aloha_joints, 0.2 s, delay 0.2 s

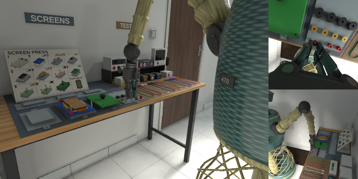R joints 158 35 -28 137 -75 -18 87, 407 -483 49, 0 0 -100, -80 -59 0, 15. Torso joints 621. Base. Camera 487 412 349, -10 -95 -29, -99 10 3
[2.752, 0.613, -0.488, 2.397, -1.306, -0.307, 1.512, 0.13, 0.621, 0.000, 0.000, 0.000]

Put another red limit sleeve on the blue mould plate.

[2.701, 0.622, -0.233, 2.315, -1.169, -0.463, 1.438, 0.00, 0.621, 0.000, 0.000, 0.000]
